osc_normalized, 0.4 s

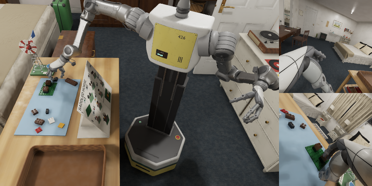R 263 -743 83, 5 -14 -99, 79 -60 13, 49, tips 13 18 134, 26 83 136, 7 83 135, -11 44 70. L 247 405 359, 51 -63 -59, -81 -59 -6, 104, tips 9 10 133, 25 -112 135, 6 -113 135, -11 -113 131. Camera 1012 177 1066, -65 -24 -72, -41 91 7

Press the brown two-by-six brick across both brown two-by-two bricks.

[-0.280, 0.301, -0.055, 0.148, 0.135, 0.699, 0.07, -0.002, 0.008, 0.001, 0.000, 0.000, 0.000, 0.000, 0.000, 0.000, 0.000, 0.000, 0.000, 0.002, -0.002, 0.000, 0.000, 0.000, -0.001, -1.00, 0.000, 0.000, 0.000, 0.000, 0.000, 0.000, 0.000, 0.000, 0.000, 0.000, 0.000, 0.000]
